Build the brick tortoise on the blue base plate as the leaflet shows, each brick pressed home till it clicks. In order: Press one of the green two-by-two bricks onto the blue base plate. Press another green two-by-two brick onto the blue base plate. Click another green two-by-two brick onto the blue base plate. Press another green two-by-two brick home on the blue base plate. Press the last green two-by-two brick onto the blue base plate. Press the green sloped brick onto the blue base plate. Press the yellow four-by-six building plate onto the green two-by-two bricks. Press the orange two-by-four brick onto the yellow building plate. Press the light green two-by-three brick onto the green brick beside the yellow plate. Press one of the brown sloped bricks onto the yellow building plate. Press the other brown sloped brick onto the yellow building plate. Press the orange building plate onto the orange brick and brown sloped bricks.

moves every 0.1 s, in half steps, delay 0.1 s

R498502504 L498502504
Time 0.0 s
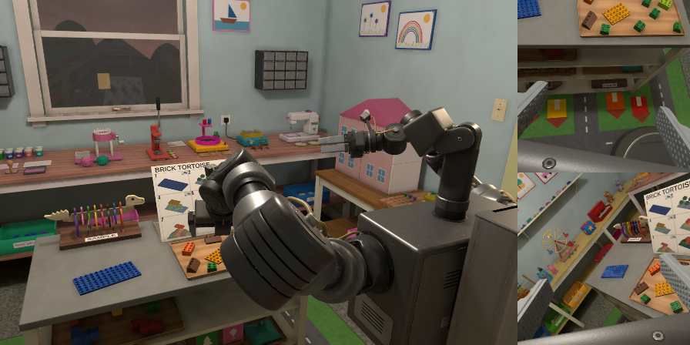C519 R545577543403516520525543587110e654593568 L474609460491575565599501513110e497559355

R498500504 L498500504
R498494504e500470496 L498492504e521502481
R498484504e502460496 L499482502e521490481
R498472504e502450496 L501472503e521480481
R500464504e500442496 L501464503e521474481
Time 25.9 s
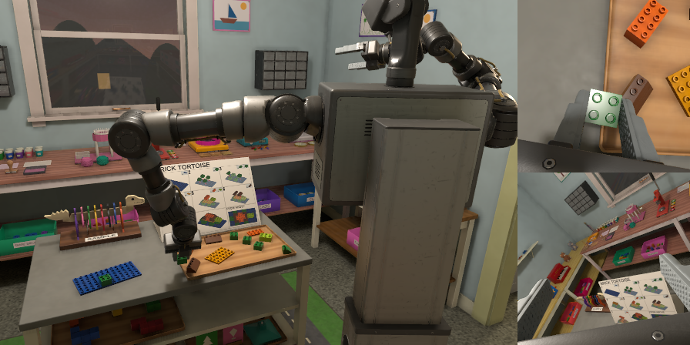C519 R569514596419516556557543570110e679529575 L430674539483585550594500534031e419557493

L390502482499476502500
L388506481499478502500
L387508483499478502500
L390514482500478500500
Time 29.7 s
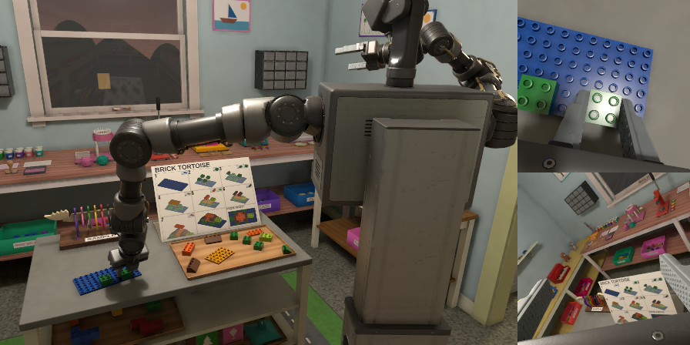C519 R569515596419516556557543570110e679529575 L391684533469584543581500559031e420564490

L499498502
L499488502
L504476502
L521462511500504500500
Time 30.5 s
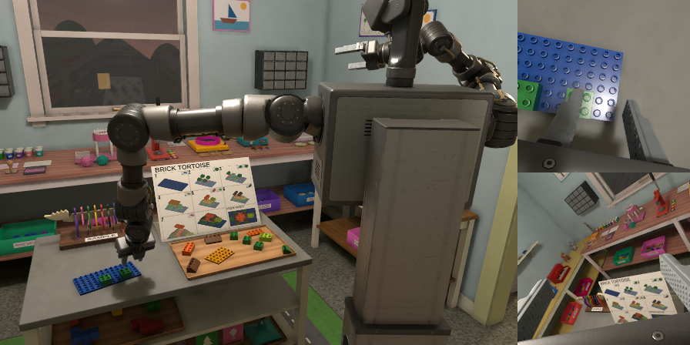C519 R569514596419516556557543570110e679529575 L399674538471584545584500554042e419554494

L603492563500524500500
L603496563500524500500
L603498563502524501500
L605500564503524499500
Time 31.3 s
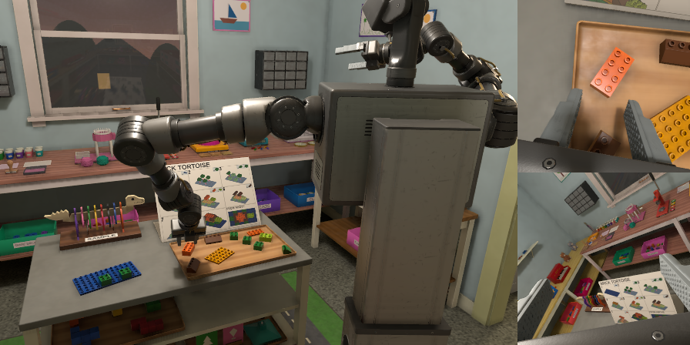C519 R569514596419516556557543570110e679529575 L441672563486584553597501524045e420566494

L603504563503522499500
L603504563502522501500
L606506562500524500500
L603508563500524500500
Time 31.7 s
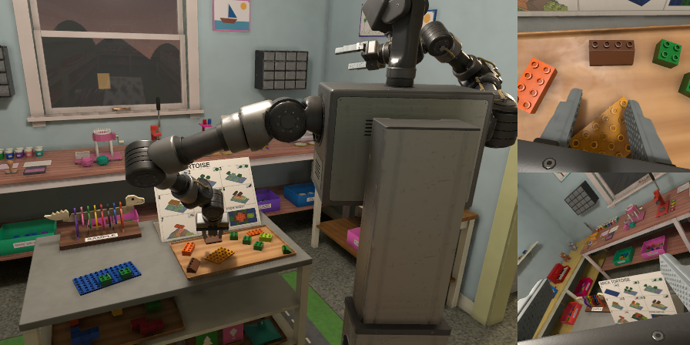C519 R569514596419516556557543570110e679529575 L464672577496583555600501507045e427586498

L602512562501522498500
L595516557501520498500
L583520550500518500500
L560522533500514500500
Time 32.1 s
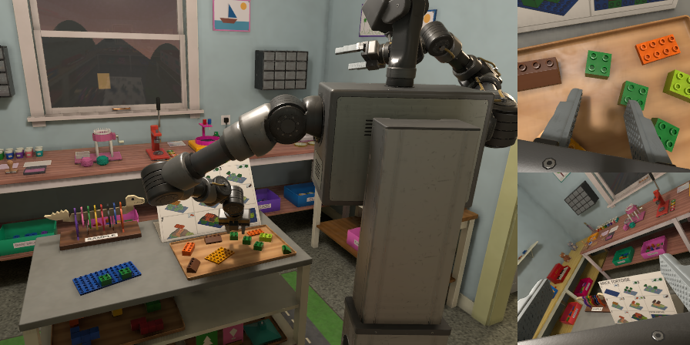C519 R569514596419516556557543570110e679529575 L484674589505583556600500491045e436601507

L534522517e524532510
L513516506
hold
L500502500502502501500
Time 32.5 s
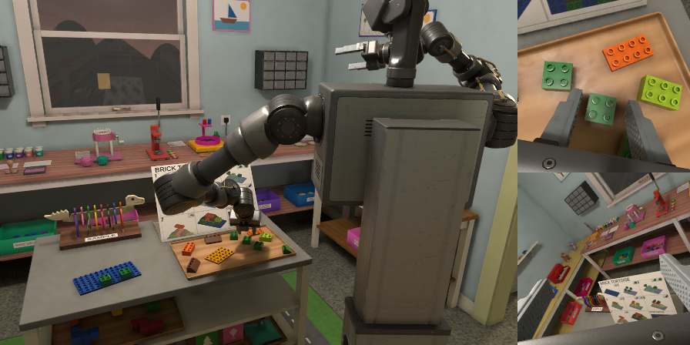C519 R569514596419516556557543570110e679529575 L491678592507583555599500487045e440605509

hold
L500502500500500500500
L500506500
L500512500
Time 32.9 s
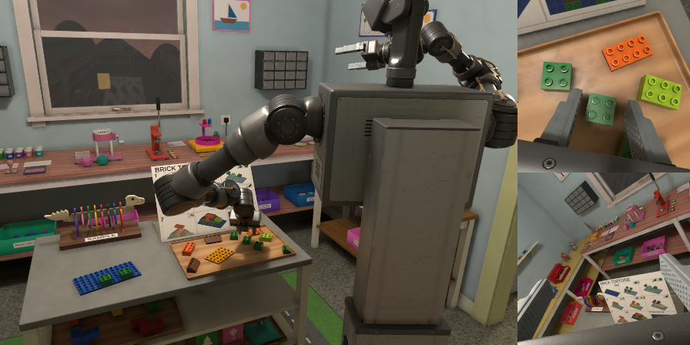C519 R569514596419516556557543570110e679529575 L491678592508583555599500486045e440605508

L500522500
L500528500
L500530500500502500500
L500526500
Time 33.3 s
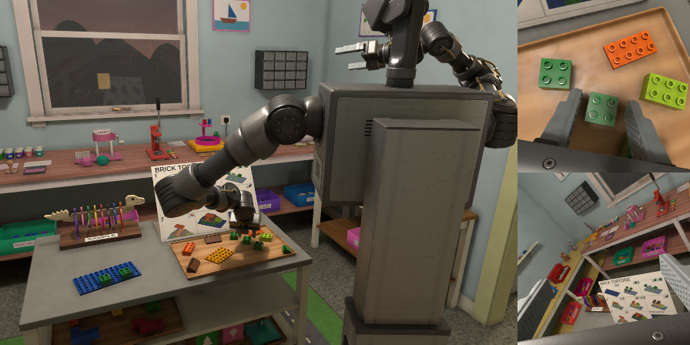C519 R569514596419516556557543570110e679529575 L491682593508583555599500486045e441607508

L500518500
hold
hold
hold
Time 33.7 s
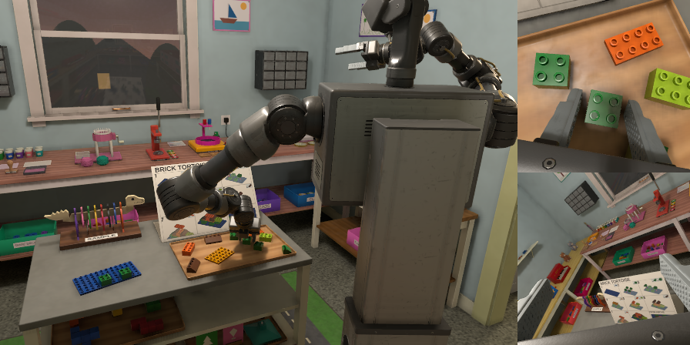C519 R569514596419516556557543570110e679529575 L491684593508583555599500485045e442608508

L500502500500500500460
L500502500500500500460
L500502500500500500460
hold
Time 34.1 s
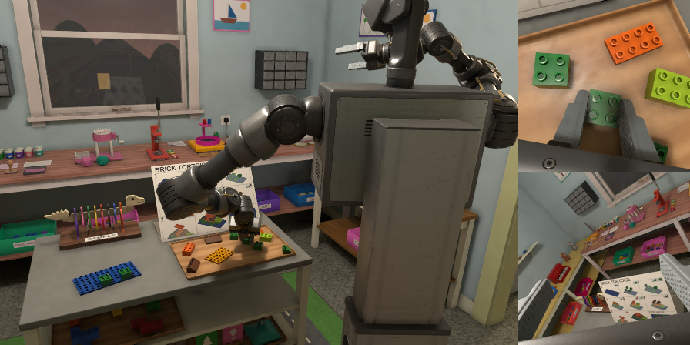C519 R569514596419516556557543570110e679529575 L491684593508583555599500485031e442608508

L500496500
L500484500
L491468496500498500500
L476454490500494500500
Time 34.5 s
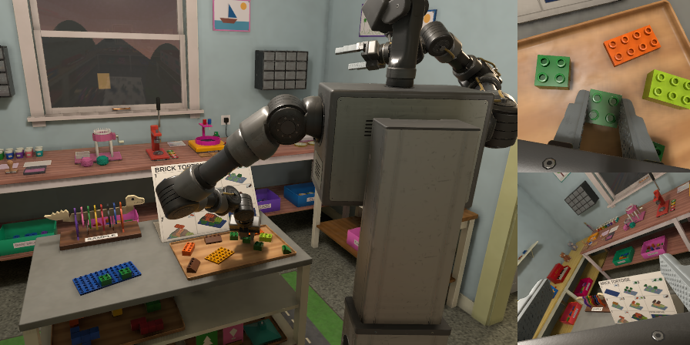C519 R569514596419516556557543570110e679529575 L491682592508583555599500485031e442608508

L449454477500490500500
L421466465500484500500
L401482457500480500500
L393490455500478500500
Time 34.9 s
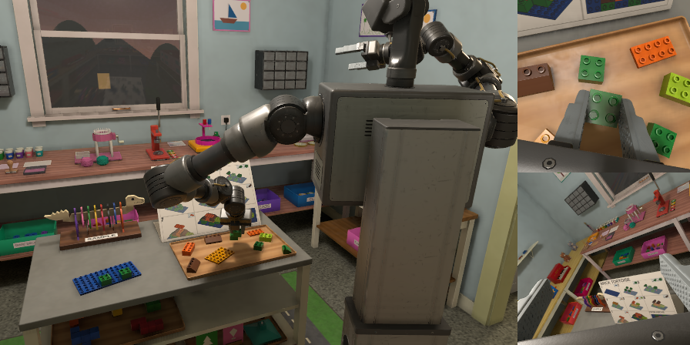C519 R569514596419516556557543570110e679529575 L479674587503583556600500494031e434598505

L393494455500478500500
L393496455500478500500
L394500453500478500500
L394500453500478500500
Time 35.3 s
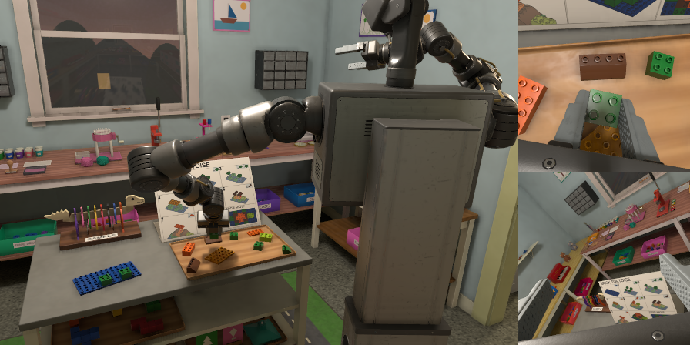C519 R569514596419516556557543570110e679529575 L457672578495583556600500509031e426584497

L394500453500480500500
L394502453500480500500
L394504453499478502500
L394504453501478503500
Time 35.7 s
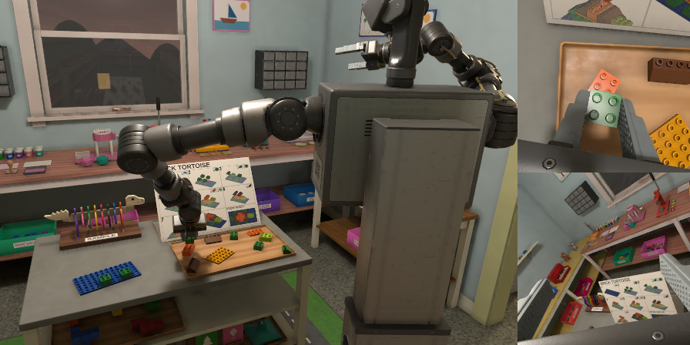C519 R569514596419516556557543570110e679529575 L433672568486583554597500526031e420567494

L394504453501478503500
L394504453500478500500
L394506453500478500500
L393508455500478500500
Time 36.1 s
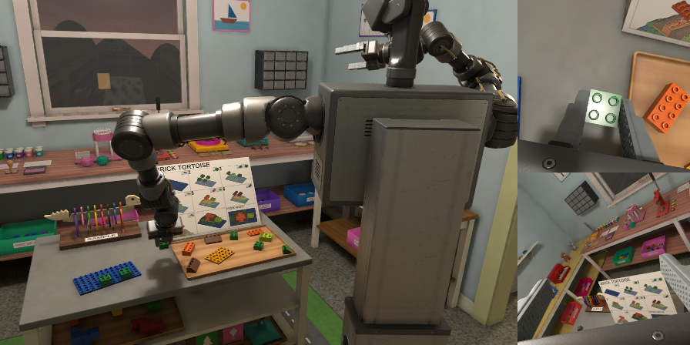C519 R569514596419516556557543570110e679529575 L411672559478583551592500540031e419559494

L394512453500478500500
L394516453499478502500
L401522457499480502500
L414530462500482500500
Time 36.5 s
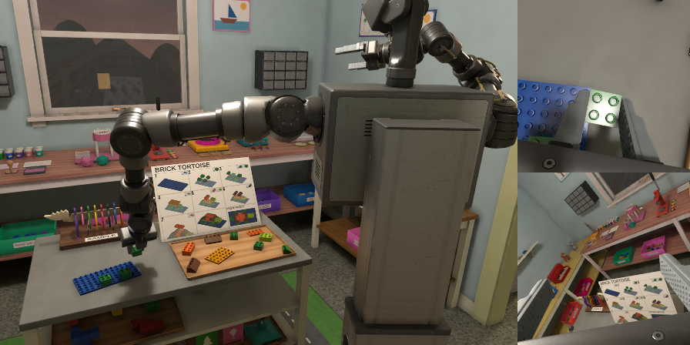C519 R569514596419516556557543570110e679529575 L393675551471583548585500552031e419559494

L437534470500486500500
L463532484
L485524494499496502500
hold
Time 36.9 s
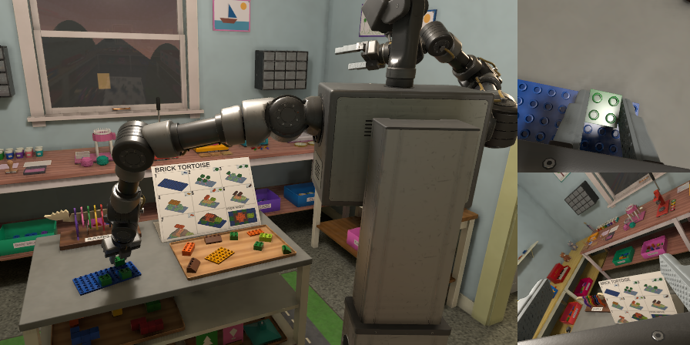C519 R569514596419516556557543570110e679529575 L381681546467583545581500559031e421568491

hold
hold
hold
hold
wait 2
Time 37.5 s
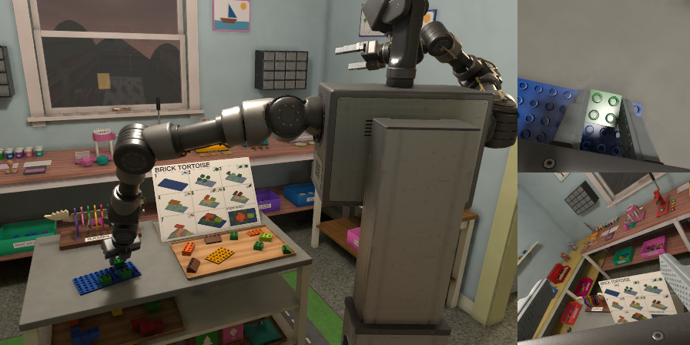C519 R569514596419516556557543570110e679529575 L381681546467583545581500559031e421568490

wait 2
L500504500
L500508500
L500510500
L500508500
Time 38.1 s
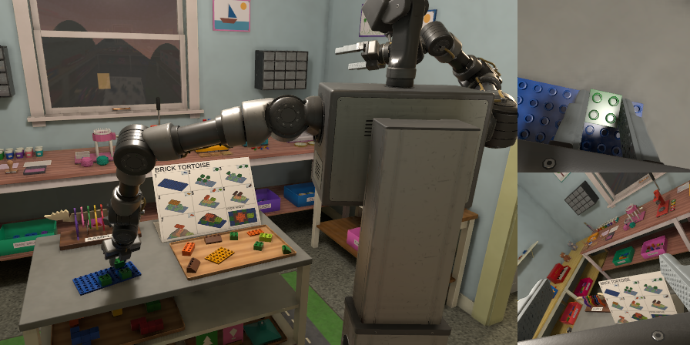C519 R569514596419516556557543570110e679529575 L381682546467583545581500559031e421569490

L500508500
L502508501
L502512501
L501518498499502497500
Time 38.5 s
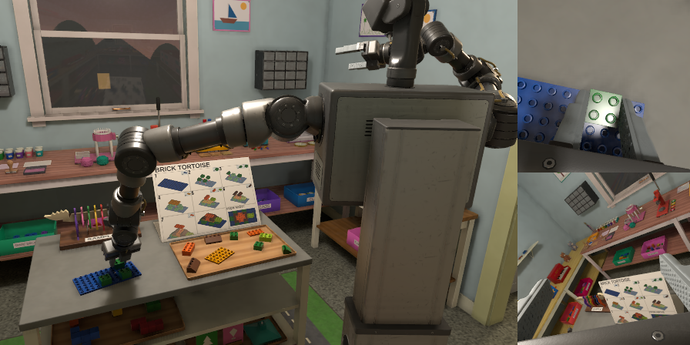C519 R570514596419516556557543570110e679529575 L381683546467583545581500559031e421571490

L502526496497502497500
L502534495495500496500
L503540493
L503544493495500496500
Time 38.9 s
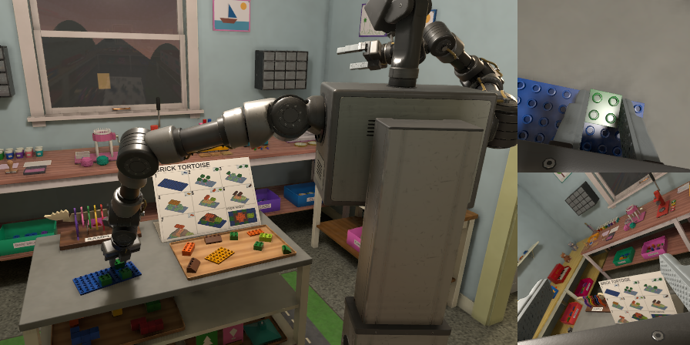C519 R571514595419516556557543570110e679529575 L381683546468583546581499559031e422572490

hold
hold
L500532496495500496500
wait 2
L501518498499500497500
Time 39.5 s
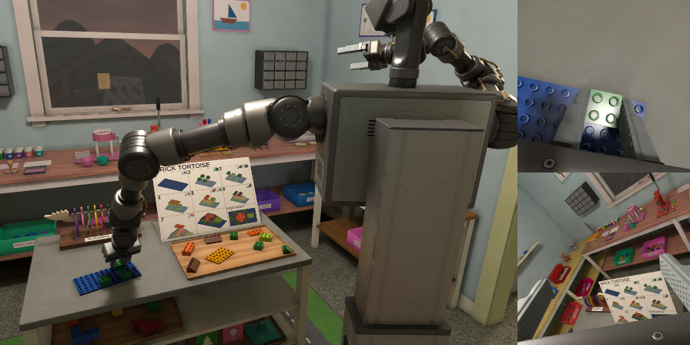C519 R571514595419516556557543570110e679529575 L382684545468583545581499558031e422573490

L500506500500500500511
L500504500
hold
L502502501
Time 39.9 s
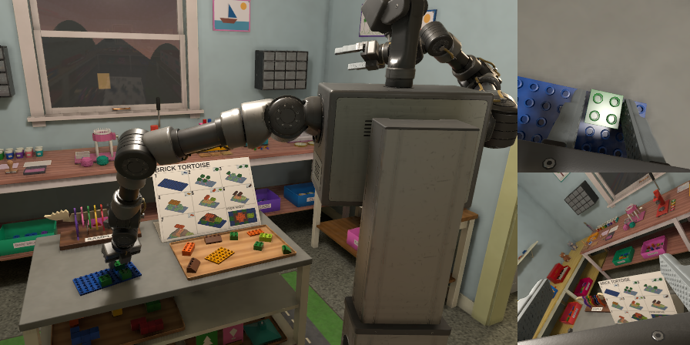C519 R569514596419516556557543570110e679529575 L381685545468583545581499558042e421571490

L502498501
L500490500
L502478501
L516460509500504500500
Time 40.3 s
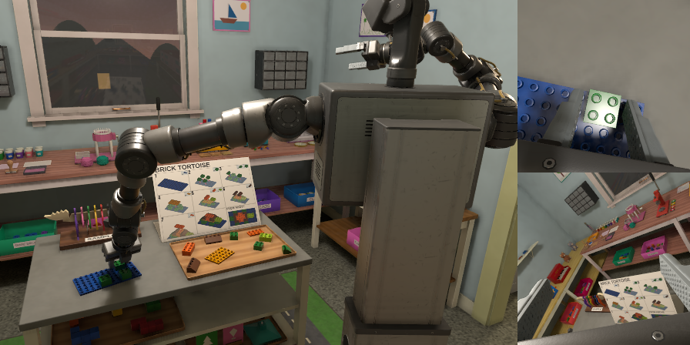C519 R570514596419516556557543570110e679529575 L382683545468583545581499558042e421571490

L536450522500508500500
L565456537500512500500
L589472552500516500500
L599486559500518500500
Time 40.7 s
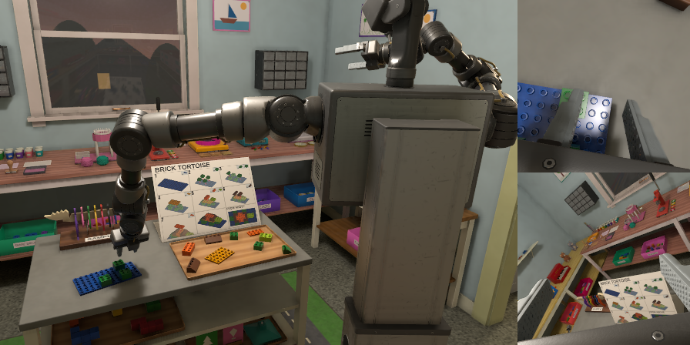C519 R569514596419516556557543570110e679529575 L391674551471583547585500553042e419560493

L600492561502518501500
L601496559500518500500
L602498560500518500500
L602498562500520500500
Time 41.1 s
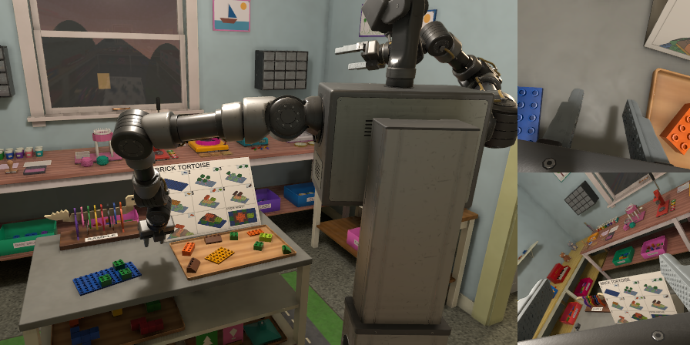C519 R569514596419516556557543570110e679529575 L414672564477583551591500541042e420562494

L602500560500520500500
L601502559501518498500
L601502559503518499500
L601504559502518501500
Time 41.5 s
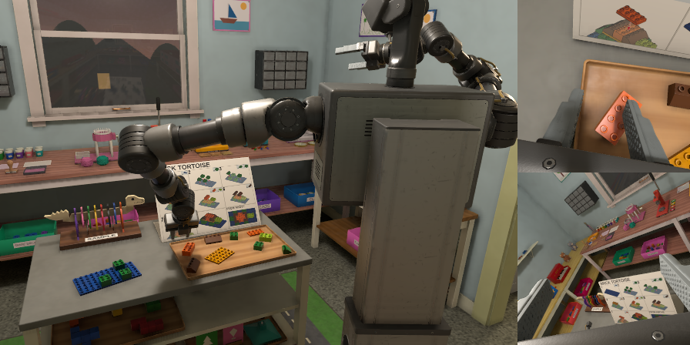C519 R569514596419516556557543570110e679529575 L434672576484583554596500529042e422573495

L602504560500518500500
L601504559500518500500
L602506560500520500500
L603510558500520500500
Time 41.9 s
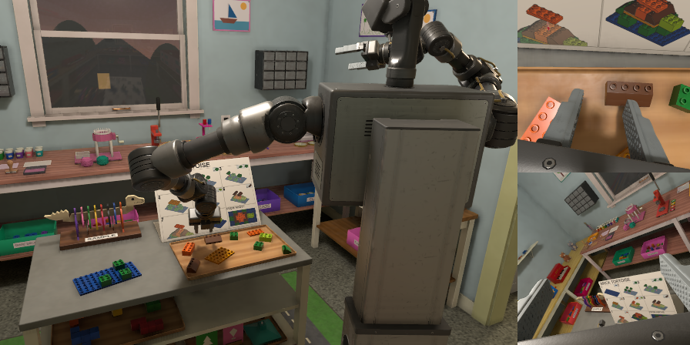C519 R569514596419516556557543570110e679529575 L455672588491582556599500516042e428588500

L599512559500518500500
L592518554500516500500
L580520546503514499500
L554522530501510498500
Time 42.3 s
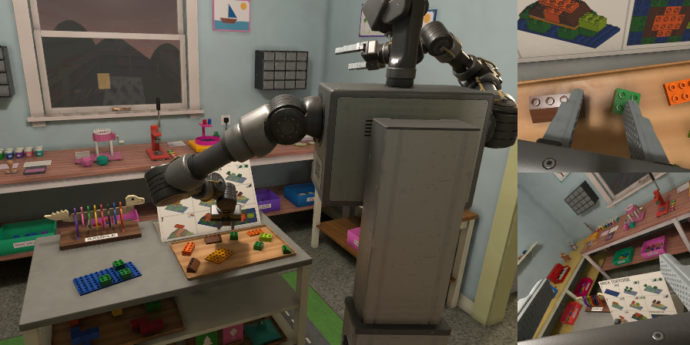C519 R569514596419516556557543570110e679529575 L472675598497582557600500505042e434598507

L530522516500506500500
L512514507
hold
hold
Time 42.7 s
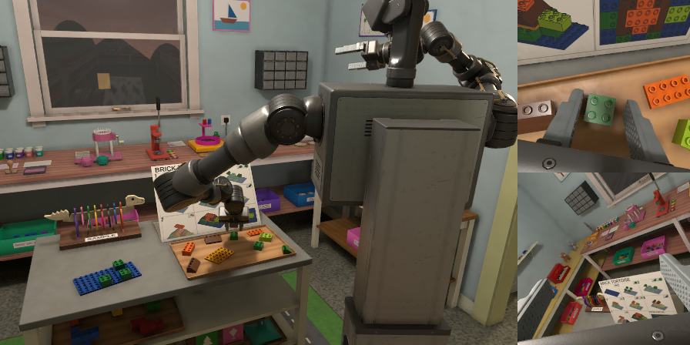C519 R569514596419516556557543570110e679529575 L478678601499582557600500501042e439604511

hold
L498508499
L498516499
L499526497
L501532498
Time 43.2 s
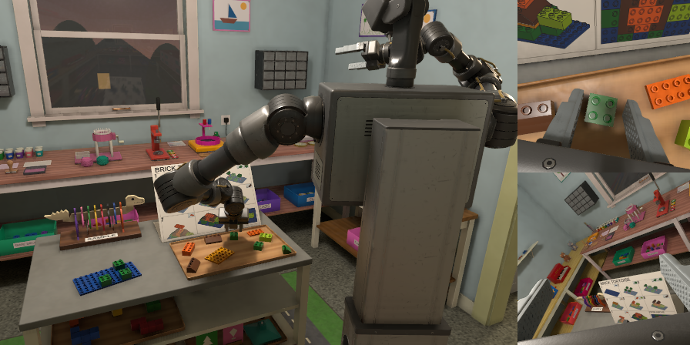C519 R569514596419516556557543570110e679529575 L478679601499582557600500502042e440604511

L500528500
L500522500
L500512500
hold
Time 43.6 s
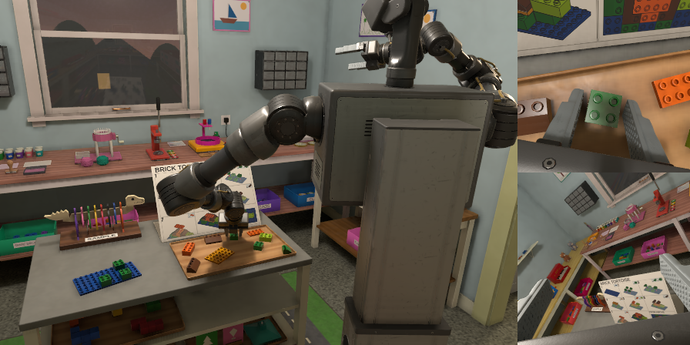C519 R569514596419516556557543570110e679529575 L478684601499582557600500502042e442607511

hold
L500502500500500500460
L500502500500500500460
L500502500500500500460
L500502500500500500465
hold
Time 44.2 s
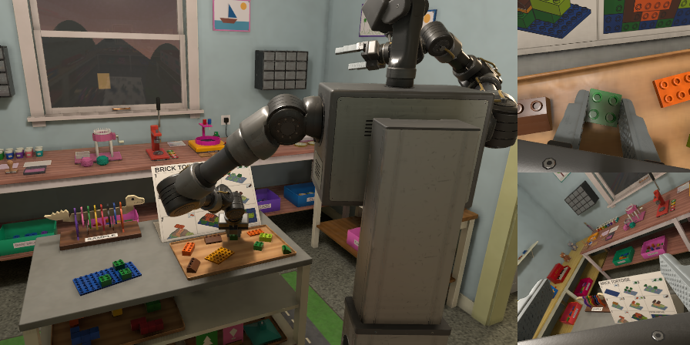C519 R569514596419516556557543570110e679529575 L478684601499582557600500502031e442607511

hold
L500500500
L500488500
L496474498
L477458488500496500500
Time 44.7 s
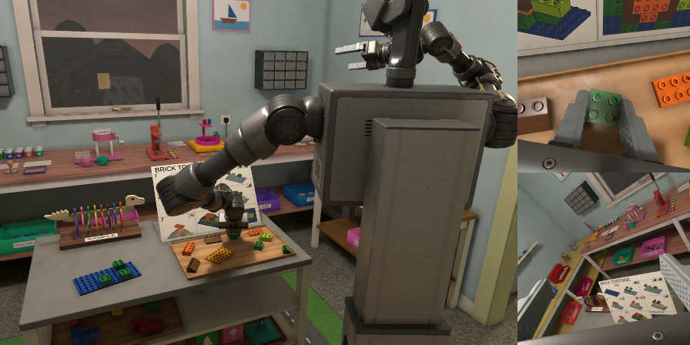C519 R569514596419516556557543570110e679529575 L478683601499582557600500502031e441607511

L454448471500492500500
L426454454500488500500
L407470444500486500500
L397484437500484500500
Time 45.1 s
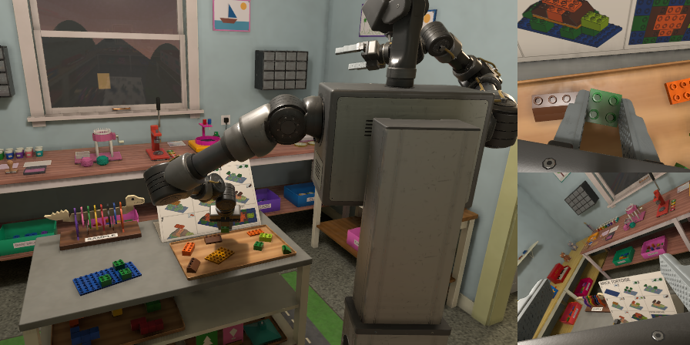C519 R569514596419516556557543570110e679529575 L467673595495582557600500508031e434597507

L397490437501484498500
L395496436500482500500
L397498437500482500500
L395500436500484500500
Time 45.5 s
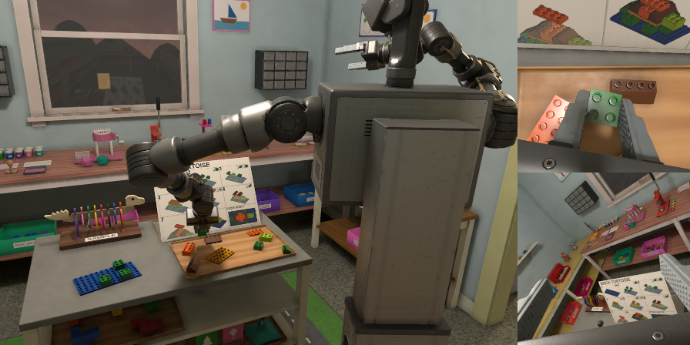C519 R569514596419516556557543570110e679529575 L443671580488582556598500521031e423577496

L395502436500484500500
L395504436499484502500
L395504436499482502500
L395502436500482500500
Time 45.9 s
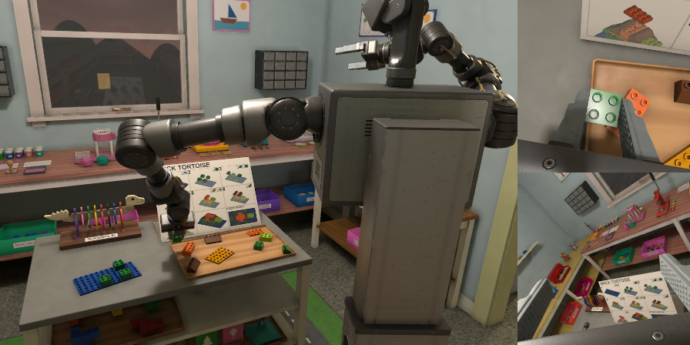C519 R569514596419516556557543570110e679529575 L424671569483582554595500530031e420566494

L395502436500484500500
L395502436500484500500
L396504434499482502500
L397506435499482502500
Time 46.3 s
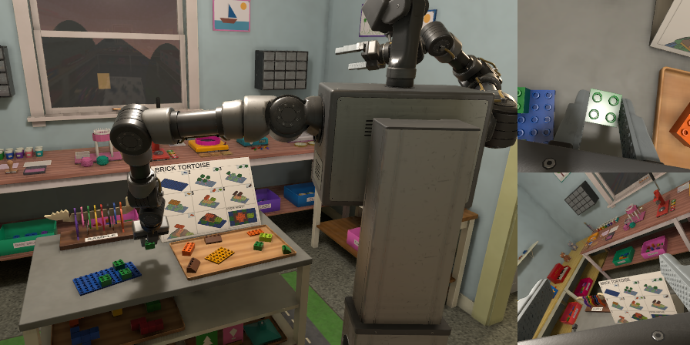C519 R569514596419516556557543570110e679529575 L403671557477582552591499542031e419557495

L395508436501484503500
L397514437502484501500
L399520436500484500500
L407530444500484500500
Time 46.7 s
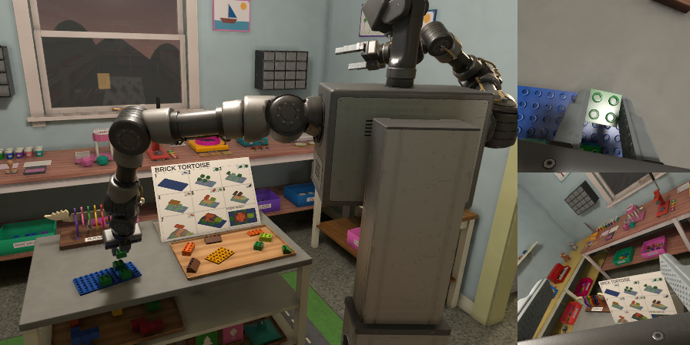C519 R569514596419516556557543570110e679529575 L382673544471582549586500552031e419557494

L424540454499486502500
L454544471
L482536490
L498522499
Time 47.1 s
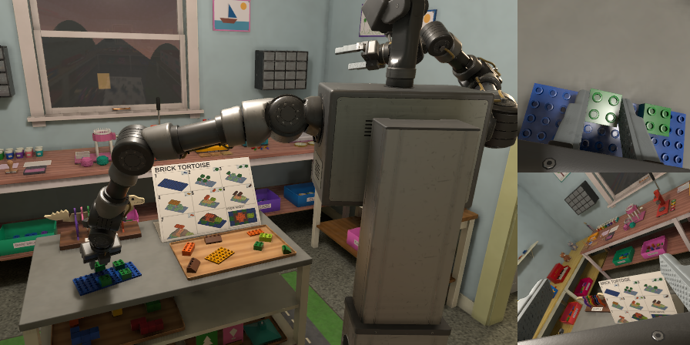C519 R569514596419516556557543570110e679529575 L368681536467582546581500558031e421571488

hold
hold
hold
hold
hold
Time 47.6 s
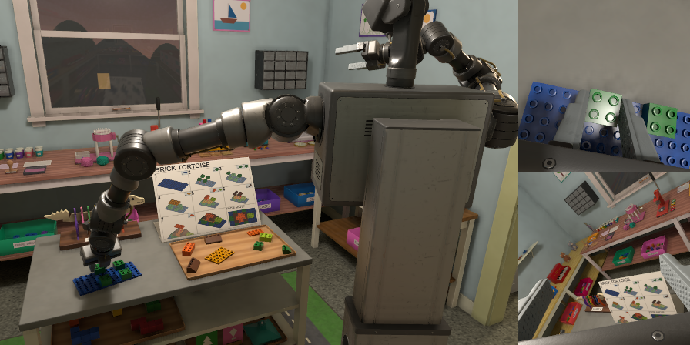C519 R569514596419516556557543570110e679529575 L369681536467582546581500558031e422572488

hold
L500502500
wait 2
L500504500
L500506500
L500508500
L500508500
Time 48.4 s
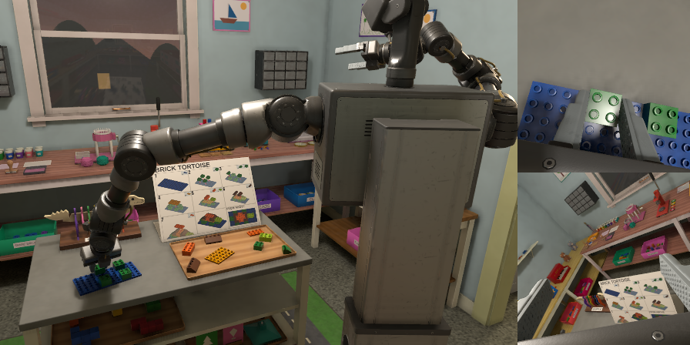C519 R569514596419516556557543570110e679529575 L369682536467582546581500558031e422572488

L500508500
L500510500
L501512498499500497500
L502518496
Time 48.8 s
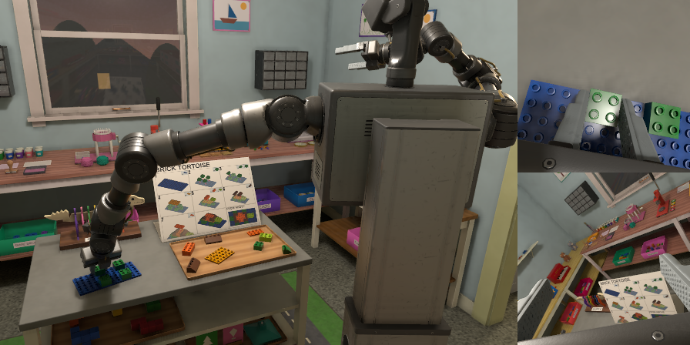C519 R569514596419516556557543570110e679529575 L369683536467582547581500558031e422573488

L502524496497500497500
L504530495497500497500
L505534493496500494500
L505538493
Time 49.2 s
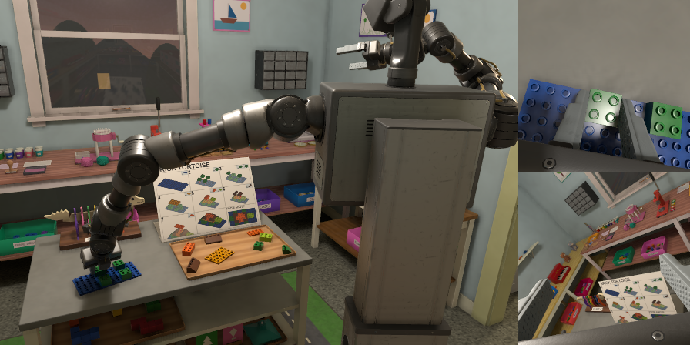C519 R570514596419516556557543570110e679529575 L369684536467582547582500558031e423576488

hold
hold
L502522496497500497500
L500508500499500497511
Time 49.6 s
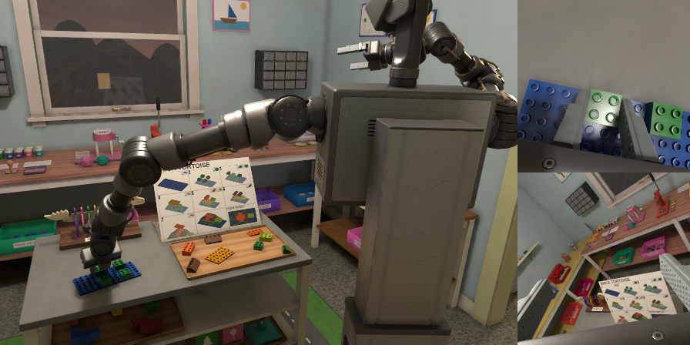C519 R571514596419516556557543570110e679529575 L369684536467582547582500558031e423576488

L500504500500500500500
hold
hold
L503496499
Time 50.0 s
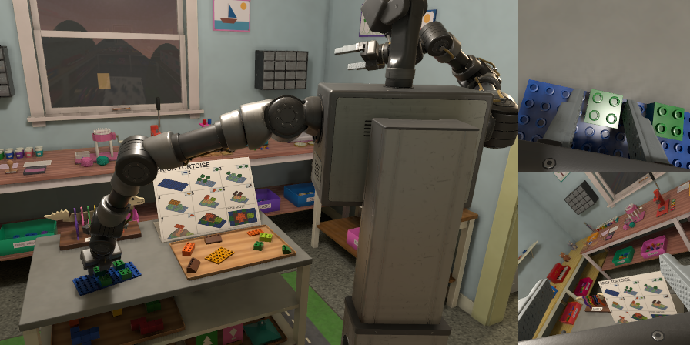C519 R569514596419516556557543570110e679529575 L368684536467582547582500558042e422575488

L500488500
L502478501
L520464509500504500503
L548454519500510500500
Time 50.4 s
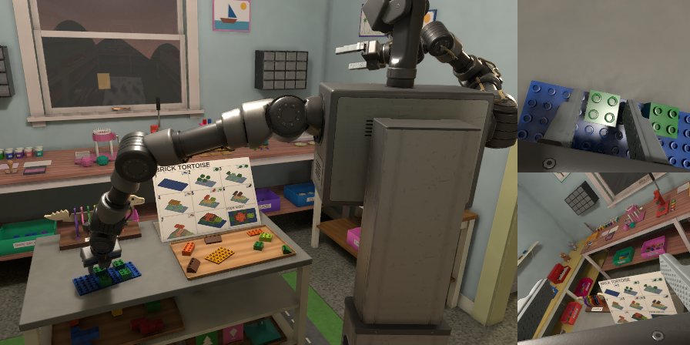C519 R569514596419516556557543570110e679529575 L369681536467582547582500558042e421569489

L581460529498516499500
L603474534499520497500
L614488539501522498500
L615494542500524500500
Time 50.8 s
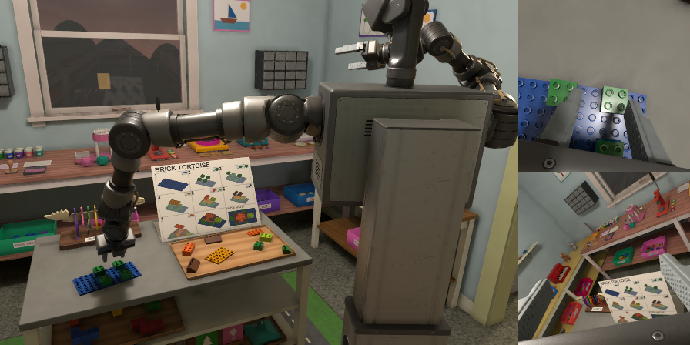C519 R570514596419516556557543570110e679529575 L386673542473582550588500548045e419557493

L613496541500524500500
L613496541498524499500
L616498540499524497500
L615498542501524498500
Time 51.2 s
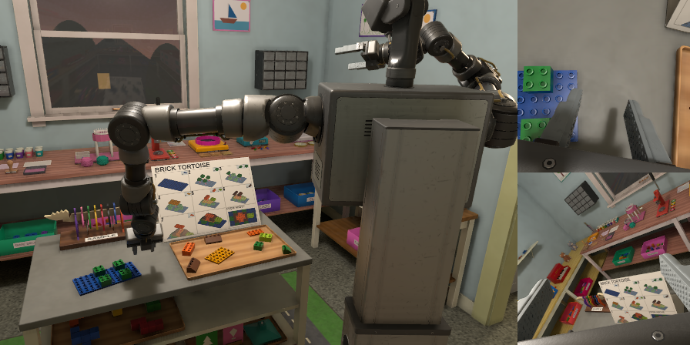C519 R569514596419516556557543570110e679529575 L406672549480583553594500535045e419555495

L615500542501524498500
L615502542500524500500
L616502540500524500500
L617504538498522499500
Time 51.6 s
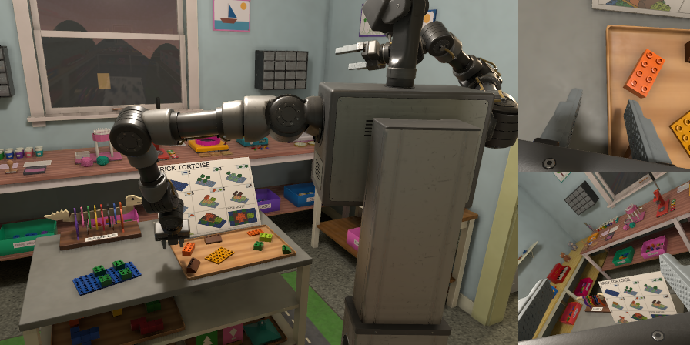C519 R569514596419516556557543570110e679529575 L432672558490583555599500517045e419561493

L616502540498522499500
L615502542500524500500
L615504542500524500500
L614506539498522499500
